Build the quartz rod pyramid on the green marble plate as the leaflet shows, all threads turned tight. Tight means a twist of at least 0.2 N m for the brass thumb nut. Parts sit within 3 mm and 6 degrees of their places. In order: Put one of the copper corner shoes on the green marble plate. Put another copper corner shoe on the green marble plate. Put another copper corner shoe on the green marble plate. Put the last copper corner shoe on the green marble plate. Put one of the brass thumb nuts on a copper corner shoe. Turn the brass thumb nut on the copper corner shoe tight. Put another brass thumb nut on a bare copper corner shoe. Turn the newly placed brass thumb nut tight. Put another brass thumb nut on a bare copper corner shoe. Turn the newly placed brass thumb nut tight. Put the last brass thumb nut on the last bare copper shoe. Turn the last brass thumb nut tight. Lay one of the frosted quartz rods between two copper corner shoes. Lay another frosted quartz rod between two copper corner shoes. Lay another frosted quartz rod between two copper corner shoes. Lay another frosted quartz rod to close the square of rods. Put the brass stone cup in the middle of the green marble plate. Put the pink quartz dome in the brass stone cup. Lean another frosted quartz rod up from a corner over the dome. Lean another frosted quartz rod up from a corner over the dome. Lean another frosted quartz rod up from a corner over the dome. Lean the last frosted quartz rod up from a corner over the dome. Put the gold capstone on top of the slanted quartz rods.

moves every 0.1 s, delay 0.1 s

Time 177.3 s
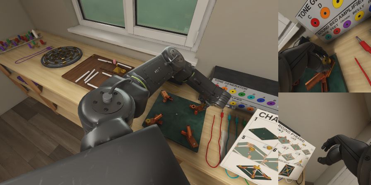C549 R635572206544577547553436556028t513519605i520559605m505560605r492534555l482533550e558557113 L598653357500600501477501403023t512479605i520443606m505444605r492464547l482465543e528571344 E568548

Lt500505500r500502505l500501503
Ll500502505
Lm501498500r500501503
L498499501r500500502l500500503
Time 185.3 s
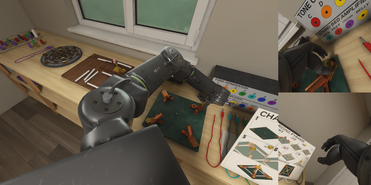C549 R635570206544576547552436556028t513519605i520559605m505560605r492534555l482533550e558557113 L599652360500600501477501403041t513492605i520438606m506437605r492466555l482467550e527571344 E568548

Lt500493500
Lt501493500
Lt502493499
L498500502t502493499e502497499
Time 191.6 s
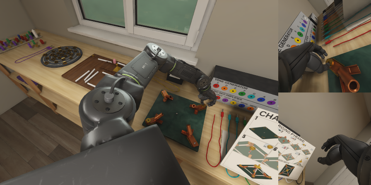C548 R635570206544576547552435556028t513519605i520559605m505560605r492534555l482533550e559557114 L600650358498600502400498507024t511476602i520438605m505439605r492466555l481467548e514571352 E568548

L495509499499461498500t502516501l501500501e495505501
L498500499500455498500t503495501l500500501
L498499499501448498500t506492501
L500499499501442497500t511492501
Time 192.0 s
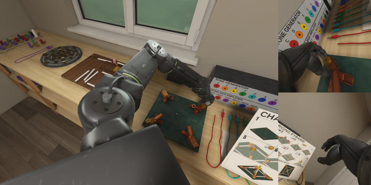C549 R635570206544577547552436556028t513519605i520559605m505560605r492534555l482533550e558557113 L598653356497600499406497465040t503492604i520438605m505439605r492466555l482467550e513569351 E568548

L503499498502440497500t513502501i500503500m500504500e521515488
L503500497502439498500t512500501i500509500m500505500
L501498499502444499500t502494500i500509500m500505500
L499498499501460499500t499487500i500505500m500505500
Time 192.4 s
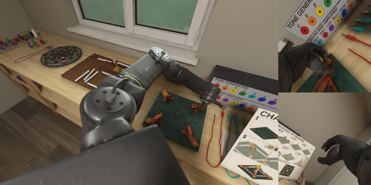C549 R635570206544577547553436556028t513519605i520559605m505560605r492534555l482533550e558557113 L599652357499600499444499417032t513488605i520443605m505442605r492466555l482467550e517573349 E568548

Lt499487500i500503500m500505500
Lt500496499i500503499m500503499
L498500500t501488495i499508497m500509496r500500498l500500498
Lt503478491i498513495m499514493l501500498
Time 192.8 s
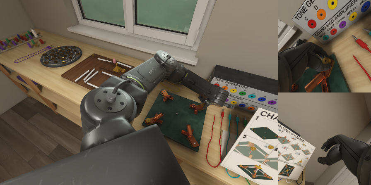C549 R635570206544577547552436556028t513519605i520559605m505560605r492534555l482533550e558557113 L599652356500600500468500405020t513478605i520446605m505444606r492466555l482467550e522575346 E568548

L498500500500504500500t502477491r500500497
L498499500500518500500t503473488i497515494m499515492l501500498
L498499500500533500500m500515493r500500498e482492511
L498499500500544500500t502471487i497518494m500518492r500500498l500500498
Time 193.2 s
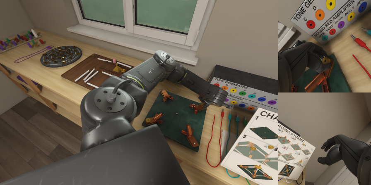C549 R635570206544577547553436556028t513519605i520559605m505560605r492534555l482533550e558557113 L599652356500600500460500408016t514476603i520448604m504446604r492466553l483467547e521576346 E568548

L498499500500549500500t500472488m501517493r500500498l500500498
L498499500500551500500t499473489i498518494m501516494r500500498
L498499500500552500500t498475490i498516494m501514494r500500498l500500498e484487509
L497500499500552500500t497480492i498513495m498512495r500500498
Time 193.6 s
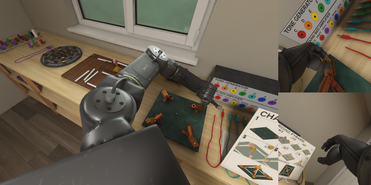C549 R635570206544577547552436556028t513519605i520559605m505560605r492534555l482533550e558557113 L599652356499600500421499439016t516476604i520449605m506447605r492466550l482467545e515573350 E568548

L497500499500551500500t496485495i498510496m499510496r500499498l500499498
L498499500500547499500t496489497i498508497m500508497
L499499501500543498500t497492498i498508498r500499499
L499499502501542498500l500499499
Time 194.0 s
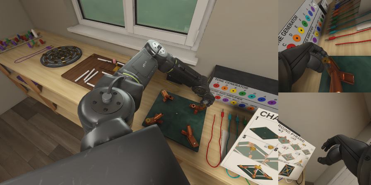C549 R635570206544577547553436556028t513519605i520559605m505560605r492534555l482533550e558557113 L598652356498600500401498487016t513476604i520448605m505446606r492466548l482466543e512568352 E568548

L499499502500544498500t497488497m500509497r499499499
L498499502500548499500t496486496i499509497
L498499501499551498500t494487496
L498499501498544498500t493488496m500507497r500499499
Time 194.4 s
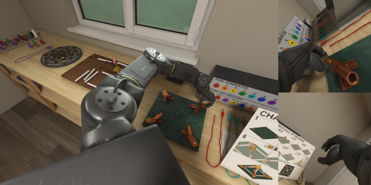C549 R635570206544576547552436556028t513519605i520559605m505560605r492534555l482533550e558557113 L599652357498600502408497539016t517477604i521448606m505448605r491465547l482465542e514577350 E568548

L498499500498530498500t491489497m500506498
Lt490490497
Li498509497m500505498
hold
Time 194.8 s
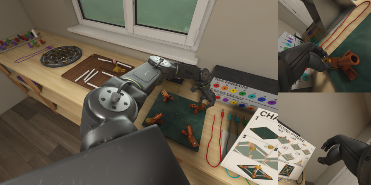C549 R635570206544577547553436556028t513519605i520559605m505560605r492534555l482533550e558557113 L599652356500600500420500560016t518477604i521448606m505448605r491464547l482465542e518581347 E568548

hold
hold
L498499501500502499500t495495499i499504499m500502499
Lt500499500i501500500m500501500
Lt500501500i500499500m500499500
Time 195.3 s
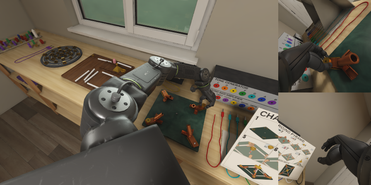C549 R635570206544577547553436556028t513519605i520559605m505560605r492534555l482533550e558557113 L599652356500600500421500561017t518477604i520447606m505447606r491464547l482465542e519581346 E568548

L499500501501499500500t499502500i500499500m500499500
L499500500501483500500t499503500i499499500m500498500
L499500500501466501500t499503500i500498500m500497500
L498499500500454500500t497507500i500491499m500491499r500501503l500502502e476477517
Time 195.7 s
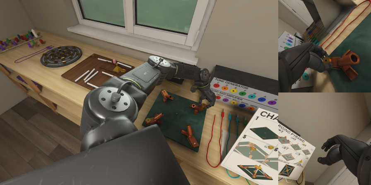C549 R635570206544577547553436556028t513519605i520559605m505560605r492534555l482533550e558557113 L598653357499600501414498551023t518480604i520444606m505445606r491464547l482465542e516580348 E568548

L499498499500451499500t496505500i499491498m500493499l500502504
L499498499499453498500t495495500i499503499m500505500r500502508l501502508
L499499497499457498500t496494500i499500500m500505500e501473505
L499499497498460498500t498494500i500499500r500501505e499489502
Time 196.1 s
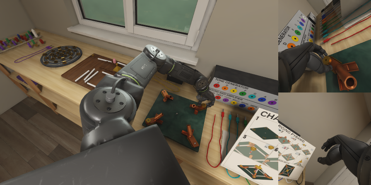C549 R635570206544577547552436556028t513519605i520559605m505560605r492534555l482533550e559557113 L599652357498600502400498508028t514481604i520440605m505442606r492466552l482468548e512572351 E568548

L499498498499467498500t499495500m500504500
L500497500500477498500t500496500i500497500m501500500
Lt500500499i500500501
Lt502487496i499507499m500507497r500500499l500500499
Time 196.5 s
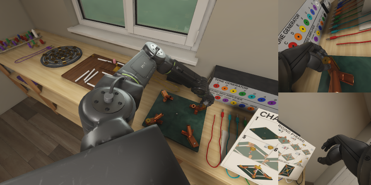C549 R635570206544577547552436556028t513519605i520559605m505560605r492534555l482533550e558557113 L598653356499600500403499474025t512478605i520437605m506444606r492466555l482468550e511571352 E568548

Lt503474490i499514497m499514494r500500497l500500498
Lt505465484i498518495m499517492
L500499499500507500500t505467484l501500498
L500499499499519500500t505466484i499513496m499518492r500500498l501499498
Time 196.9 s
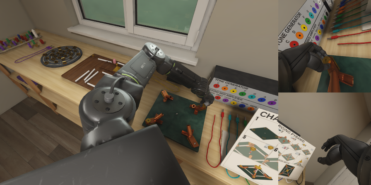C549 R635570206544577547552436556028t513519605i520559605m505560605r492534555l482533550e559557113 L598653357499600501404499474017t512475604i519444604m506446605r492466553l482468548e511571352 E568548

L500499499500530500500r500500498
L501499499500537500500t505468485r500500498l500500498
L501499499500534499500t503470486i499512496m500515493r500500498l500500498
L501498498500524498500t500473488i499511497m500512494r500500498
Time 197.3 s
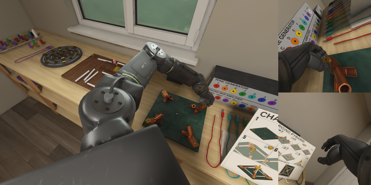C549 R635570206544577547552436556028t513519605i520559605m505560605r492534555l482533550e558557113 L598653357498600501400498501015t516474604i520444604m504448605r492466551l482467546e512570352 E568548

Lt497476489i499510497m501510495r500500498l500500498
Lt495478491i499509498m501508497r500499498
Lt494479492m501507497l500499498
Lt493480492i500508498
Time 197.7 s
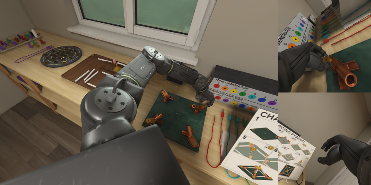C549 R635570206544577547552436556028t513519605i520559605m505560605r492534555l482533550e558557113 L598653357500600501401500517016t518474604i519443605m505449605r492466548l482467544e511574351 E568548

Lt492480493r500499499
L500499497499501500500t492481493m500507497l500499499
Lt492481493
Lt492481493i500507498m500506497r499499499
hold
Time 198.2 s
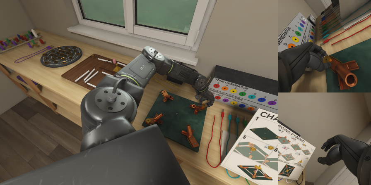C549 R635570206544577547552436556028t513519605i520559605m505560605r492534555l482533550e558557113 L598653357500600500401500517016t516475604i519443605m505448605r492465547l482465543e511574351 E568548

Lt493480492i499508498m501507497
L500499497500505500500t494479491i499509497
L500499497500512500500
L500499497500518500500t494478491i500510497m500508496
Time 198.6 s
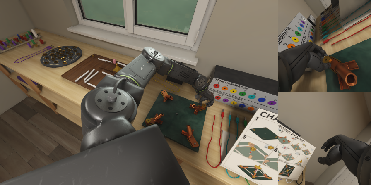C549 R635570206544577547552436556028t513519605i520559605m505560605r492534555l482533550e558557113 L598653357500600500402500519016t514475604i519443605m505448605r491464547l482465543e511574351 E568548

L500499497500523500500t494476490m500509496
L499499497500521500500t494475489i499512497
hold
L499498496t496487496i499506499m500504499
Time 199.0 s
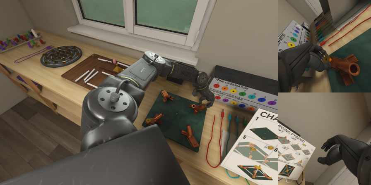C549 R635570206544577547552436556028t513519605i520559605m505560605r492534555l482533550e558557113 L598653357500600501407499538016t514474604i520442605m505449605r491464547l482465543e513578349 E568548

Lt502501500i500501500m501500500
Lt508505502i500499500m500498501
L498498496t506504501i500498500m500497500
L498498496t504503500i500498500m500496500
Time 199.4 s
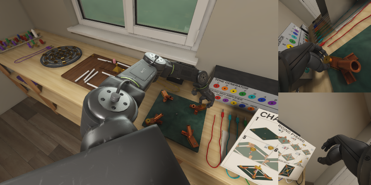C549 R635570206544577547552436556028t513519605i520559605m505560605r492534555l482533550e558557112 L598653357500600501409500542018t512476604i520441605m504449605r491464547l482465542e513579349 E568548

L499498497500501500500t502502500i500497500m500496500
Lt501507500i500495500m501491500r500501503l500501503
L499499499t500507500i500497500m501491500
Lt499505500i500499500m501493500r500502506l501502505
